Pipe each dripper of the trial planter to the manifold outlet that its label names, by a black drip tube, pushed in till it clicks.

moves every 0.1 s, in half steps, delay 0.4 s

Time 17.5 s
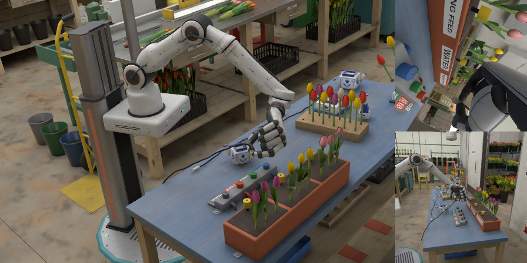C528 R524707596415526453548500412000t524552654i526578657m509564588r486561578l469560571e487621691

R491432484t503515493i503487493m500500501r499500501
R486418469502502499500t503513493i503488493
R480412447t502515493i502487493
R476418431502504499500t503518491i502484491
R470426420t503520489i503482489
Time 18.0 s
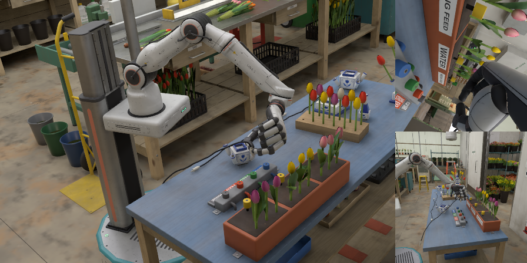C528 R523703596416526453548499412000t524552654i526578657m509564588r486561578l469560571e486619691

R469432419502502499500t504523487i504479487
R467434415t504526485i504477484
R465436416t505528483i506475482
R463438417
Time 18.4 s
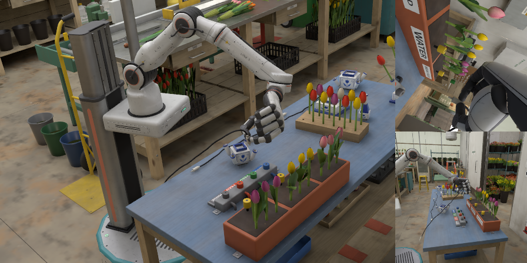C528 R519685585415527455547500412000t524552654i527578657m509564589r485561579l469559572e479613689

R461438418
R461440418498496501500i506475483
R461440421
R461442425497496499500
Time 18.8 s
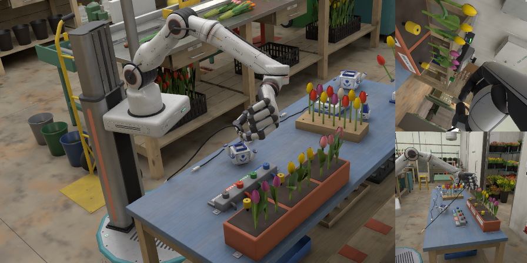C528 R512671567414528457545502411000t525553654i527578657m509564589r485561579l469559572e474612683

R465446432496494500500
R472458449496494500500
R481472467
R490484483
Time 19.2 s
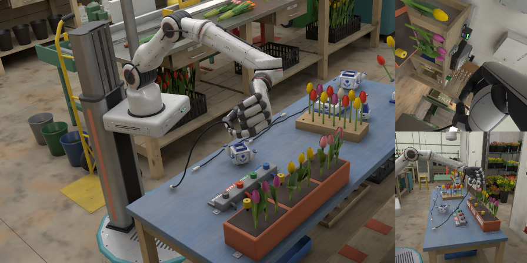C528 R504658549414527457546502411000t525553654i526578657m509564589r485561579l469559572e470613676

R498494497498498501500
Rt504526484i505476484r500500499
Rt504522487i505480487m500500499r500501498l500501499
Rt503518490i503483490m500501497r500501497l500501498
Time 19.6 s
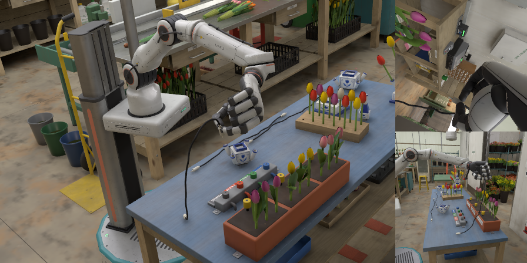C528 R497649537415527454547500412000t525553654i526578657m509564589r485561579l469559572e467614672

Rt503514493i503487493r500502498l500501499
R499500503t502513493i501488493m500500499r500501500
R499500505m500499502r500500501l501499501
hold
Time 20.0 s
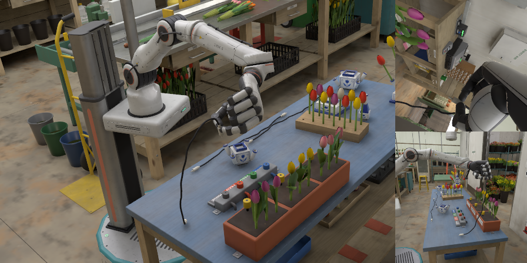C528 R497649536415526454548500412000t525553654i526578657m509564588r485561579l468560571e466614672

R499496503
hold
hold
hold
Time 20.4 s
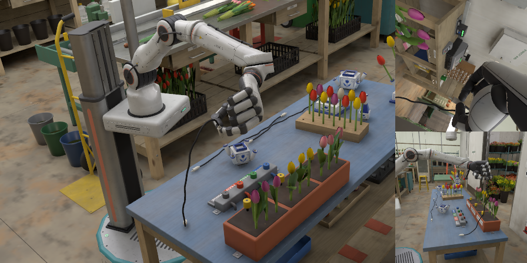C528 R497649536415526454548500412000t525552654i526578657m509565587r486562578l468560570e466614672

hold
hold
R494502522502502499500
R491506544504506500500
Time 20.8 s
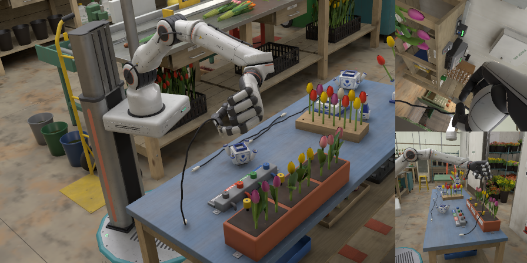C528 R498649536415526454548500412000t525552654i526578657m509564588r486562578l468560571e466614672

R488508574504510500500
R484514595506514499500t503517491i503486492m500500501r500499501l501500501
R480518609509516499500t503519489i503483490
R478520613509518499500t504522488i504481488
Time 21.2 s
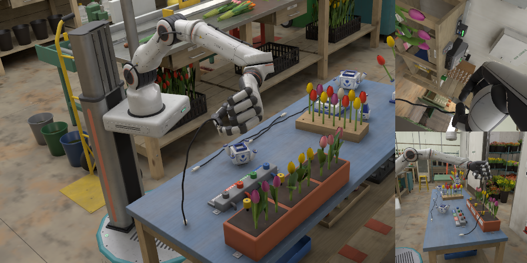C528 R497649538415527454548500412000t525552654i526578657m509564588r486562578l468560571e466613673

R480520612509518499500t504524486i502478485
R480520612509518499500t504527484i501475483
R479520614508518502500t505528483
R479522614508516502500
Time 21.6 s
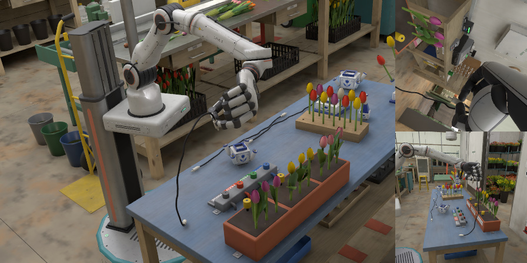C528 R494653557412529462541504409000t525552654i529578657m509564589r486561579l469560571e464604682

R483526614507514500500
R487530612505514501500
R498538612
R516548599499504503500
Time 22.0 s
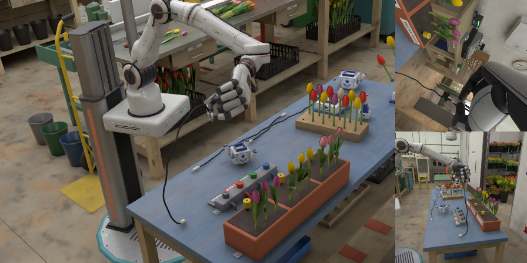C528 R490658582409530473531508405000t525553654i526578657m509564589r486561579l469560572e460597691

R548558558495496503500
R575568514492488502500
R588572483492484502500
R586570468493480500500
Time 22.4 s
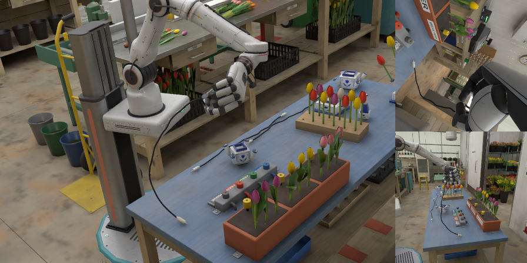C528 R488665606407531479525511404000t525553654i526578657m509564589r486561579l469560572e458593700

R582572461492478498500
R577576462491478496500
R562584468494482497500
R541586476496486498500
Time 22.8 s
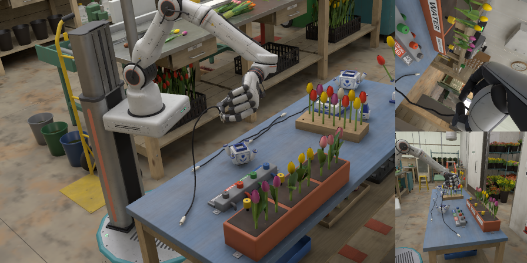C528 R503678611409527470533507406000t525553654i526578657m509564589r486561579l469560572e470600700

R521576485
R504552495
R498528501
R498508501
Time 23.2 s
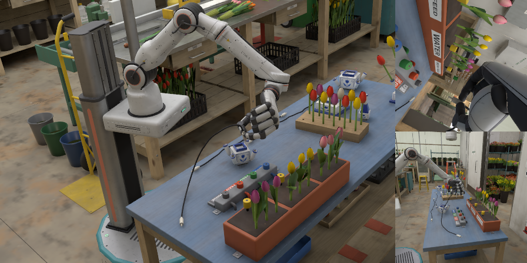C528 R519694603414525457545501411000t525553654i526578657m509564589r486561579l469560572e482612695

hold
Rt505525485i505478486m500500499r499501499
Rt504521488i503482489m500501497r499501497l500501499
Rt504517491i503486492r500501497l500501498
